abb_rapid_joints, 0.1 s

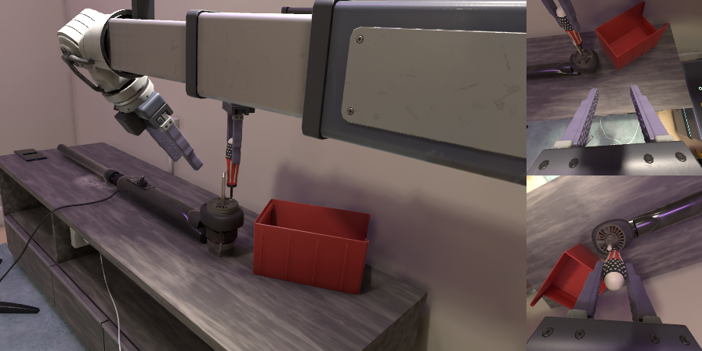R joints 0 177 177 0 -90 117, 803 -166 236, 0 0 -100, 90 -44 0, 33. L joints 2 118 133 39 -91 88, 699 40 289, -1 -63 -78, -100 1 0, 50. Torso joints 425. Camera 133 440 493, 65 -69 -32, -71 -70 6
T_ROB_R: MoveAbsJ [-0.4,176.8,176.8,-0.3,-90.0,116.6], vmax, fine, tool0;
T_ROB_R: g_MoveTo 32.6;
T_ROB_L: MoveAbsJ [1.7,118.1,132.6,38.9,-91.4,88.5], vmax, fine, tool0;
T_ROB_L: g_MoveTo 50.5;
Set_torso [424.8];

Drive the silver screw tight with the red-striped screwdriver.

T_ROB_R: MoveAbsJ [-0.4,177.3,177.3,-0.2,-90.1,117.1], vmax, fine, tool0;
T_ROB_R: g_MoveTo 1.2;
